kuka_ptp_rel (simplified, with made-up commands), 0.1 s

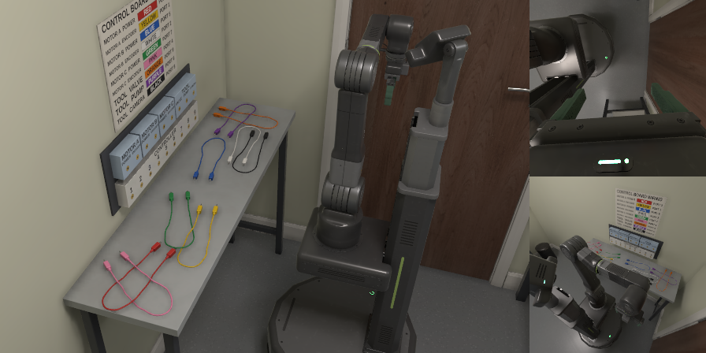R joints 92 1 83 0 96 -92, -19 -319 282, 0 0 -100, 0 -100 0, 110. Torso joints 308. Base. Camera -84 1382 1177, 22 -77 -60, -96 -29 1

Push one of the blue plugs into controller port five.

PTP_REL {A1 -0.03, A2 0.01, A3 -0.23, A4 0.00, A5 0.23, A6 0.03}
SET_torso({t1 -9.2})
